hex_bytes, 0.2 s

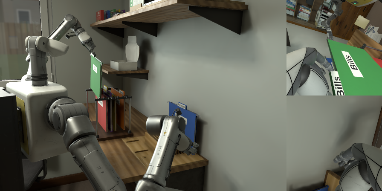R 203 405 1003, 31 18 94, 62 71 -34, 104, tips 9 -10 133, 25 112 135, 7 113 135, -11 113 131. L -343 77 1636, 46 85 26, -43 -4 90, 54, tips 11 -2 134, 16 -96 136, 7 -49 68, -11 -47 60. Base. Camera 619, 0 22 98, 100 -2 0

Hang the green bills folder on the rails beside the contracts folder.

8028057FE80080080000080080080080080080080080080080080080082F7CB8618008008009DF7F3801800800800800800800800800800800800800800
